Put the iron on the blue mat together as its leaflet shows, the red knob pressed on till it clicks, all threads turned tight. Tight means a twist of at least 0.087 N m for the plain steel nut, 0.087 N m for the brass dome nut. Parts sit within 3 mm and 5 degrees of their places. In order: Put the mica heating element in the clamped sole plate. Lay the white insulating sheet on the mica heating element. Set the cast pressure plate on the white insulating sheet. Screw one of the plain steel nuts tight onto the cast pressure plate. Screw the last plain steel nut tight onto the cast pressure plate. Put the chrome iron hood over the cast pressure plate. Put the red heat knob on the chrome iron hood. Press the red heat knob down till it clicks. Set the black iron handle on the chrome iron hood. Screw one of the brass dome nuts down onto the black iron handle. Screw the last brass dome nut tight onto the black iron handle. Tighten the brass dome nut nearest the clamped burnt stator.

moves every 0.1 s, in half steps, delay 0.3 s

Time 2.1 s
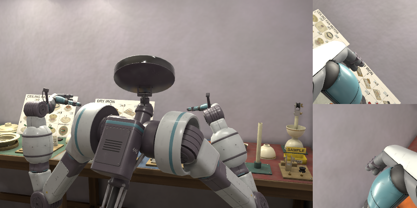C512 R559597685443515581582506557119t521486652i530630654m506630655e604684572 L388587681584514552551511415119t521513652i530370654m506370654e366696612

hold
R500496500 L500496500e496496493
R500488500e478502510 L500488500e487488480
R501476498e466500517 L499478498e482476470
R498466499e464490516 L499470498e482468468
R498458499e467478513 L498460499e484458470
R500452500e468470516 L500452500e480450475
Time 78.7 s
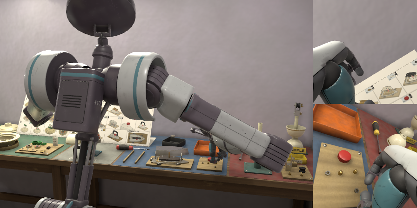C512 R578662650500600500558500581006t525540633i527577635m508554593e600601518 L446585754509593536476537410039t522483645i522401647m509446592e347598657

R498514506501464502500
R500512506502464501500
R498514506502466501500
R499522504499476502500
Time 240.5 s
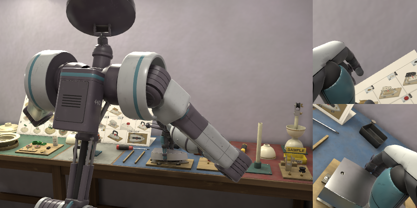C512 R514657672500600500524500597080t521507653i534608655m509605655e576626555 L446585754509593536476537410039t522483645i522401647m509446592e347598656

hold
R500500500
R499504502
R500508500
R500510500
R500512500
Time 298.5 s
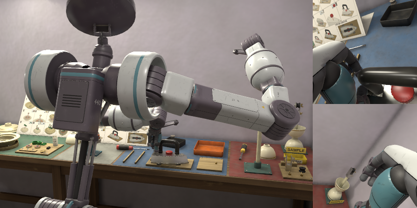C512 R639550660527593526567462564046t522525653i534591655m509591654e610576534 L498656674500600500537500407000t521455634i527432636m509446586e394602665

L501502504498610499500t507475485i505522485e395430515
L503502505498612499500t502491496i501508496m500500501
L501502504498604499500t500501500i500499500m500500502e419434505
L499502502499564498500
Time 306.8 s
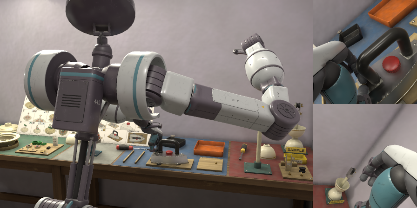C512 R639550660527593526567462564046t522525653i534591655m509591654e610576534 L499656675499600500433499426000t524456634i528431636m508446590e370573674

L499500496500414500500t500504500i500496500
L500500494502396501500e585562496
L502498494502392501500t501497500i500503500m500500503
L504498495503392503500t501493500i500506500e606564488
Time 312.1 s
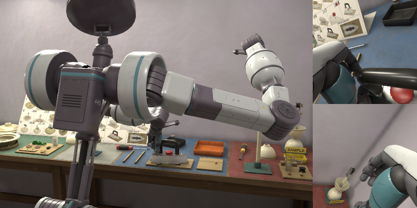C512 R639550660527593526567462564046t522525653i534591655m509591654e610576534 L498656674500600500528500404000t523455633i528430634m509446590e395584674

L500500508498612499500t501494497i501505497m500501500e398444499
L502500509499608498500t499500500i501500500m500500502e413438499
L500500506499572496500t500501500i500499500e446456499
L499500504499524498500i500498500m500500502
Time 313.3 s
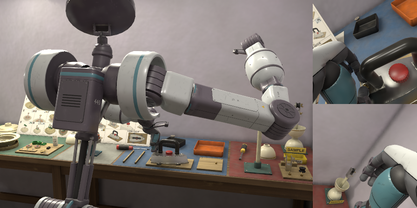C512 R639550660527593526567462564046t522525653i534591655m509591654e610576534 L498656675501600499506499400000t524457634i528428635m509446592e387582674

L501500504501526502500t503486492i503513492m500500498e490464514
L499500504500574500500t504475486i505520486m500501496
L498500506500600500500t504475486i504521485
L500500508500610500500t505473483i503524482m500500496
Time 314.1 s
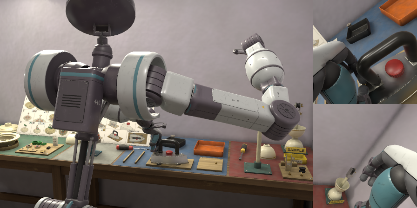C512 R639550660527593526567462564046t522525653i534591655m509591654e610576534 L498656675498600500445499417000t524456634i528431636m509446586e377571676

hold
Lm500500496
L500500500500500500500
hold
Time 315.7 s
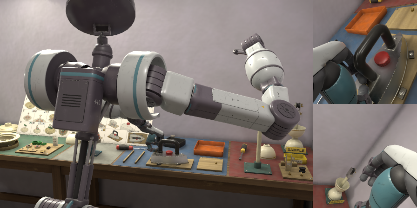C512 R639550660527593526567462564046t522525653i534591655m509591654e610576534 L499656675500600500427500432000t524455634i527432636m509444579e370565676

L502502494501392502500t500499500i500502500m500502514e597566495
L504500495503392503500t501495498i501504498e607562492
L502500494503398503500m500501510
L501502496503434505500m500499501e567534491
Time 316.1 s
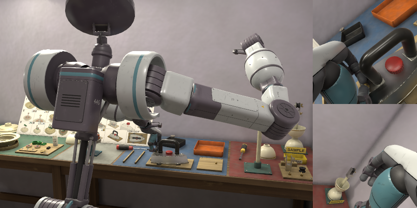C512 R639550660527593526567462564046t522525653i534591655m509591654e610576534 L497656675501600498490498400000t524457634i527431636m509445581e384578675

L502502499503480505500t501494497i500503498m500499498e532492503
L501500502501538502500i500505498m500500498
L500500506499586502500t501494497m500500498e430440517
L498500508500608500500i501506497e408430514
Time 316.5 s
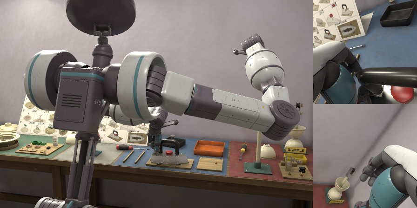C512 R639550660527593526567462564046t522525653i534591655m509591654e610576534 L498656674500600500537500407000t523456633i528432635m509446591e397584674

L498500506499610498500t501494498i501504497e400432508
L500502506498610499500t500498499i500501499m500500501
L500500506499604498500t499500500i500499500e421440498
L499500504499564496500
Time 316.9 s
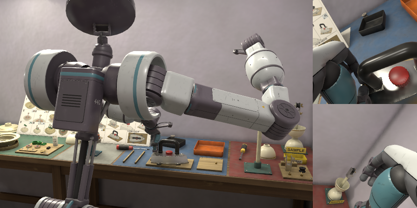C512 R639550660527593526567462564046t522525653i534591655m509591654e610576534 L498656675499600500467500405000t524457633i527432635m509446589e381571677

L499498504499514498500t500501500i500498501
L501502498498458499500t500502500i499497500
L501500498499414498500t500504500i499495500e552552499
L500502494501396498500t500503500i499494500m500500501
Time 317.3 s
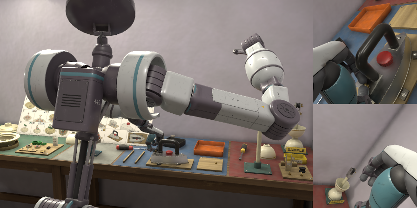C512 R639550660527593526567462564046t522525653i534591655m509591654e610576534 L498656676499600501427500431000t523457633i527431635m509446590e371563676

L500498494502392501500t501496500i500502500m500500503e595560497
L500502494501392502500t501493500i501505500
L501500496503400505500i501505500e598560487
L501500496503434505500t501499499i501505500
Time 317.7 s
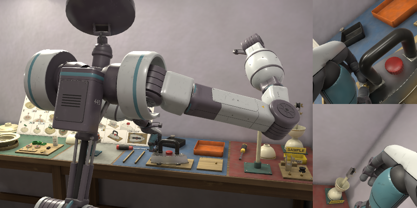C512 R639550660527593526567462564046t522525653i534591655m509591654e610576534 L498656675501600498490499400003t523459633i527426635m509446591e385576676

L502500501503480503500t501497498i500502499
L501500504501538502500t502486492i502512492m500500497
L499500504499586502500t504475485i504521484m500501496e433442516
L498500506500606500500t506469481i506526480e408428514
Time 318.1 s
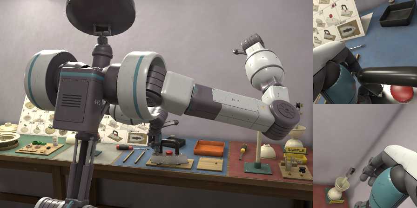C512 R639550660527593526567462564046t522525653i534591655m509591654e610576534 L498656674501600500537500407000t523457634i528432636m509446593e397584674

L498500508498610499500t504476487i505521486m500500498
L498500508498612499500t501492496i501508496m500499501e401436502
L498500508499604498500t500501500i499500500m500499502e421436499
L498500508499562498500i500499500
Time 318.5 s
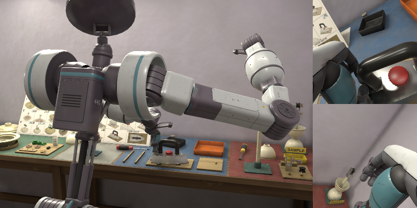C512 R639550660527593526567462564046t522525653i534591655m509591654e610576534 L498656675499600500467499405000t523456634i528432636m509446589e381572676

L496500505499512498500t499502500i500498500
L498502499499458498500e517530499
L499500496501416498500t500504500i500496500e552552501
L502500494500396500500t500503500i499495500m500500501
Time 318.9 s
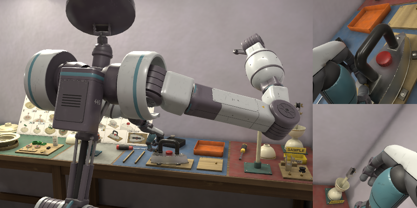C512 R639550660527593526567462564046t522525653i534591655m509591654e610576534 L498656676499600500428499431000t524457634i527431636m509445591e371563676

L502498494502392501500t501496500i500502500m500500502e595562495
L502500494503392503500t501493500i500505500
L502500494503398503500e598560485
L502502494501434502500t501499499i501505500
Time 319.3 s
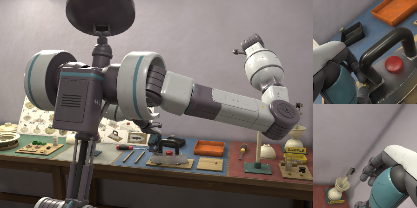C512 R639550660527593526567462564046t522525653i534591655m509591654e610576534 L498656675501600498481498402003t523460634i527427636m509445591e384576676

L502500501501482504500t502491495i501507496m500500499
L501502504501540502500t504480488i504517488m500500496
L499502504502586501500t505470481i506525480e433444516
L498500506500606500500t506470480i507526478m500500496
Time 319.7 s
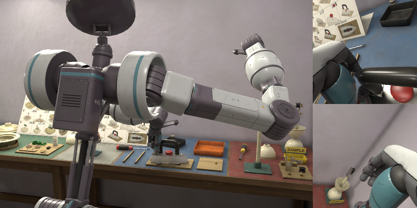C512 R639550660527593526567462564046t522525653i534591655m509591654e610576534 L498656674501600499537499407000t523456634i527432636m509445592e397584673

L498500508500610500500t506469480i507528478m500500496e402432508
L500500508498612499500m500500496e405432503
L500500508498604499500m500500496e421438499
L498500508499564498500m500500496e451462498
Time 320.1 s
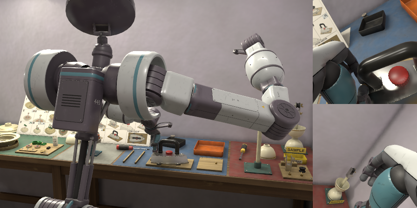C512 R639550660527593526567462564046t522525653i534591655m509591654e610576534 L498656675499600500467500406000t523456633i527432636m509445587e381572676

L496500507499524496500e478486498
Lt505469479m500500496
hold
L499500502500500500500
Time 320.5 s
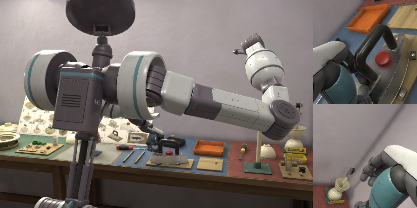C512 R639550660527593526567462564046t522525653i534591655m509591654e610576534 L499656675500600500426500433000t524455634i527432636m509445582e371563676

Li507528477m500499498
hold
hold
L500500500
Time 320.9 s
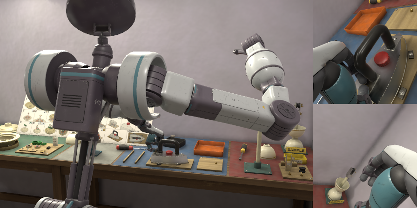C512 R639550660527593526567462564046t522525653i534591655m509591654e610576534 L499656675500600500425500433000t524455634i527432636m509445579e371563676

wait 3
Lt505470481i507527478
L499500504500498500500t502485492i503515491
L496502505500488500500t500501500i500501500
L496502505500452500500i500499500e523530499
L495502503500414500500e554550499
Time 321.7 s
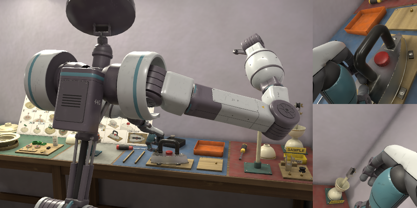C512 R639550660527593526567462564046t522525653i534591655m509591654e610576534 L499656675500600500426500433000t524455634i527432636m509444578e371563676

L499502498502396501500t500501500i500497500
L502502494501392502500t500498499i500503499m499501515e597566497
L502502494501392502500t501492496i501507496m499502514e604562493
L502500494503398503500t502490495i502509495m500501509
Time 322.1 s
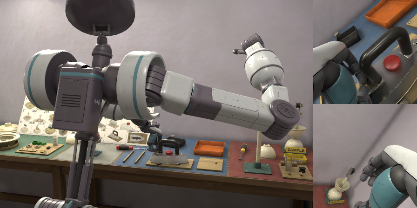C512 R639550660527593526567462564046t522525653i534591655m509591654e610576534 L497656675501600499471499404000t524457634i527431636m509444578e379573676

L503500497503434505500t502489495m500499500e570532489
L502500499501480504500i502508496m500500497e533492501
L503500503501538502500i501509495m500500497e481458513
L502500507502586501500t504489495
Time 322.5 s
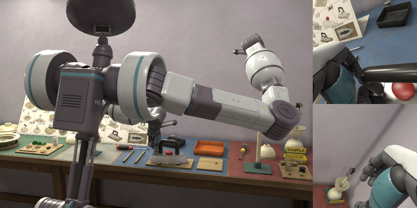C512 R639550660527593526567462564046t522525653i534591655m509591654e610576534 L497656674501600499537499407000t522456634i528432635m509446590e396584674

L502500507500608500500i501510494m500500498e409434513
L500500506498612499500t503491496i501508496m500500499e402432506
L502500507498612499500t501497499i501503499m500500501e406434501
L503500505499604498500t499500500i500499500m500500501e423440498
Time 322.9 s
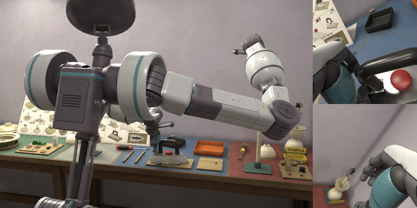C512 R639550660527593526567462564046t522525653i534591655m509591654e610576534 L498656675499600500487500401000t522456634i528433636m509446587e386573677

L501500504499564496500t499501500
L499500502499514496500i500498500
L498502499499456498500t499502499i500498500e517530499
L499500496498414499500t500503499i500495500m500500501e554550501
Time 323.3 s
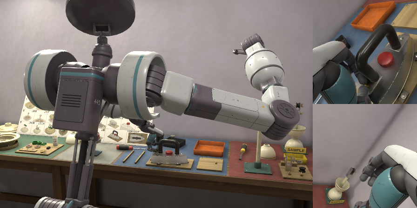C512 R639550660527593526567462564046t522525653i534591655m509591654e610576534 L498656676499600501428500431000t522457634i528432635m508446588e372561677

L500500494500396500500t501503500i499494500m500500503
L502500494502392501500t503496500i500502500m500500505e595562497
L500500494501392502500t502493500i500505500
L502498494503400505500i500505500e598558487
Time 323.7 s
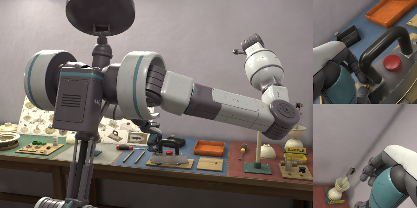C512 R639550660527593526567462564046t522525653i534591655m509591654e610576534 L498656675501600499481499402003t522460633i527427635m508446590e380571677

L501502496503434505500t501499499i500505500
L502500501503480503500t502491495i501507496m500500499
L499502504501540502500t504480488i504517488m500500496e474472509
L498502506499586502500t505470481i506525479
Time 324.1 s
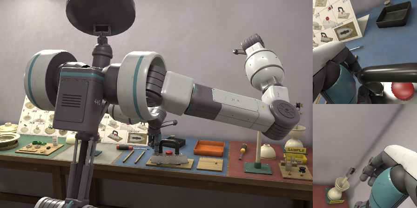C512 R639550660527593526567462564046t522525653i534591655m509591654e610576534 L498656674501600500538499408000t523456634i527432636m509446593e397582674

L498500508500606500500t506469480i507526478m500500496e409434513
L498500508500610500500t504476486i505521485e402432506
L500502508498612499500t501492496i501508496m500500501e406434501
L500500508498604499500t500501500i500499500m500500502e421440499
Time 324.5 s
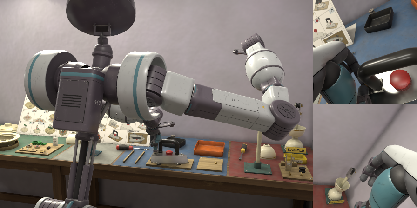C512 R639550660527593526567462564046t522525653i534591655m509591654e610576534 L498656675500600500488500401000t523456633i527432636m509446589e386573677

L498500508499564498500e452464498
L496500505499514498500t500502500i500498500e484492497
L498502499499456498500t500502500
L499502496501414498500t500504500i499495500m500500501e554554499
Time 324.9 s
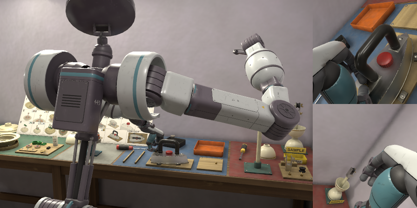C512 R639550660527593526567462564046t522525653i534591655m509591654e610576534 L498656676499600500428499431000t524456633i527432636m509446590e372562677

L500502494502396501500i499494500m500500502
L502496494502392501500t500496500i500503500m500500503e597558497
L502500494501392502500t501493500
L501500496503400505500e598560487
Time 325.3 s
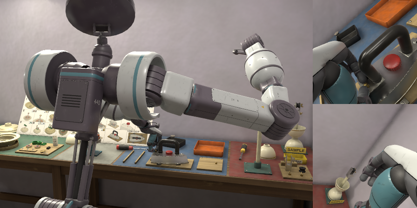C512 R639550660527593526567462564046t522525653i534591655m509591654e610576534 L498656675501600499481499402004t524460633i527426636m509446591e380571677

L501502496503434505500t501499499i500502499
L502500501503480503500t501496497i501503497m500500499
L501502504501540502500i501504497m500500498e474470509
L498502506499586502500t501495498i501504498m500500497
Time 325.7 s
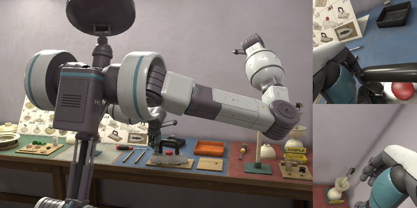C512 R639550660527593526567462564046t522525653i534591655m509591654e610576534 L498656674501600499537499407000t523456634i527431636m509446593e397583674

L498500506500606500500m500500497e407434512
L498500506498610499500t501493498
L498500506498612499500i501505498m500500498e404436501
L500500506499604498500t501492497e421436499
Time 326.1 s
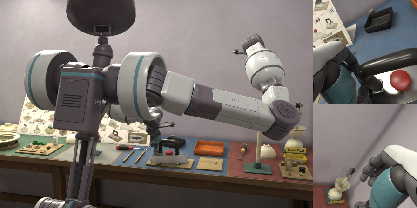C512 R639550660527593526567462564046t522525653i534591655m509591654e610576534 L498656675499600500487500401000t524457633i528432635m509446590e386574676

L498500506499564496500i501506497
L498500506497524495500m500500499
Lt500492496i501507496
hold
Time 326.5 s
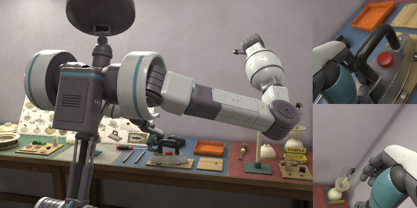C512 R639550660527593526567462564046t522525653i534591655m509591654e610576534 L498656675499600501427500431000t524456634i528432636m509446588e372562677

L500502500t501494498i501505498
L501504498500498500500t501500501i500499501
L501504498499488502500t501503502i500497502
L499506496499452502500t501504501i499496501e529532500
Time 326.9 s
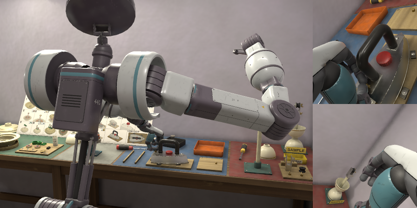C512 R639550660527593526567462564046t522525653i534591655m509591654e610576534 L498655676500600500426500433000t524452632i528435634m509446587e370561677

L499506496500414500500t501504501e558554501
L502502494502396501500t500503501i499497501e581562501
L502502494501392502500t500499501i500501501m500500505e597564497
L502502494501392502500t500499500i499500500e603564491
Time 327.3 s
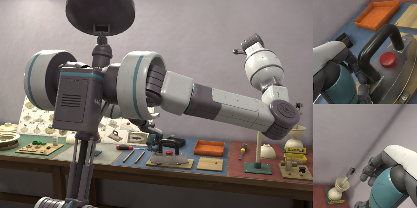C512 R639550660527593526567462564046t522525653i534591655m509591654e610576534 L498656676500600499453499412000t524456633i528432635m509446587e376567677

L502502494503398503500t501496499i500503498m500500503
L503502497503434505500t501495498i500503498m500500499
L502502499501480504500
L499502502501538502500e478468510
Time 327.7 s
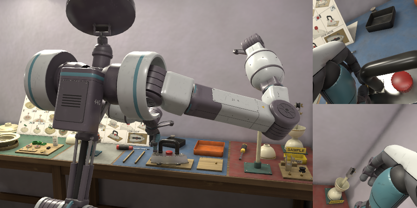C512 R639550660527593526567462564046t522525653i534591655m509591654e610576534 L498656675502600499528499404000t523456633i527432635m509446592e394581675

L498502506502586501500t501497499m500500499
L498502506500606500500e408434514
L498502506498610499500t501498500
L498504506498612499500t500499500i500501500e404436501
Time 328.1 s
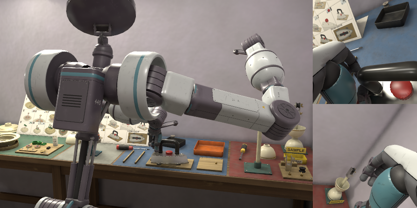C512 R639550660527593526567462564046t522525653i534591655m509591654e610576534 L498656675500600500508500400000t524455632i528433634m509446590e391577676

L498504506499604498500t499500500i500499500m500500501
L498502506497564497500t499501500
L499502502497514497500i500498500
L500502500499456498500t500502500i500498500e521524500
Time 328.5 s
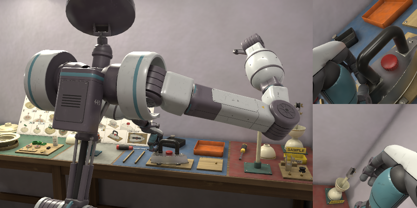C512 R639550660527593526567462564046t522525653i534591655m509591654e610576534 L498656675499600501434500425000t524455633i528433634m509446590e373564677

L499502496501414498500t500504500i500496500
L500500494502396501500t500504500i499496500e579560501
L502500494501392502500t501500501i500500501m500500502e597560497
L503498497501392502500t501499501i500503501e602562493
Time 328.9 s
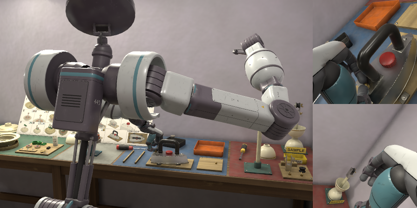C512 R639550660527593526567462564046t522525653i534591655m509591654e610576534 L498656676500600499453499412000t523457632i528430634m509446591e376568676

L502502494503398503500
L500502494503434503500i500504500e564542488
L501498498501480502500t500496499i500502499
L499498502501540502500t500495498i500503498m500500499
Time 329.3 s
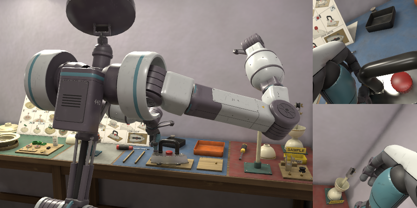C512 R639551660527593526567462564046t522525653i534591655m509591654e610576534 L498656674501600499534499406000t524458633i527431635m509446592e394582674

L499502504499586502500i501503498m500500498e433446516
L498500506500606500500m500500497e410432515
L498500506500610500500t500497499i500503499m500500498
L498500506499612498500t500499500i500501500m500500501e404438499
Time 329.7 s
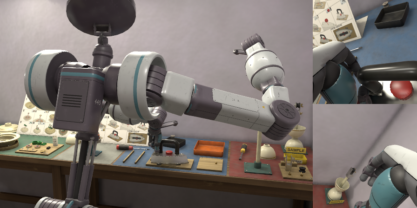C512 R639550660527593526567462564046t522525653i534591655m509591654e610576534 L498656675499600499498499400000t524457633i528432635m509446591e391578676

L500500506497604497500t500500499i500499500m500500502
L499498504499564498500t500501500i500498500
L499500502499512496500t500501500
L501500498499456498500t500502500i499498500e519526499
